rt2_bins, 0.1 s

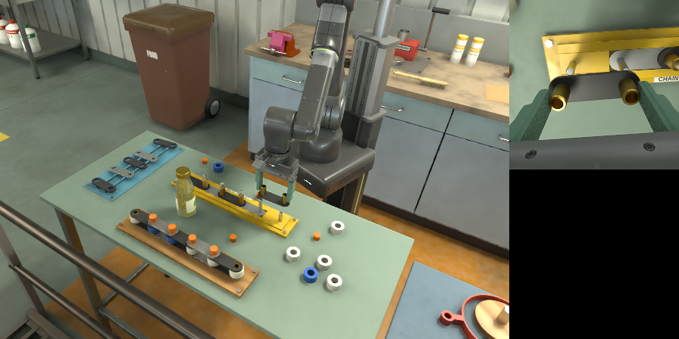R 418 140 974, 0 0 -100, 34 -94 0, 86. Base. Camera 1015 736 1689, -52 -60 -61, -77 64 3

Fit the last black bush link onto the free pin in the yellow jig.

0 129 127 127 128 128 128 78 128 128 128
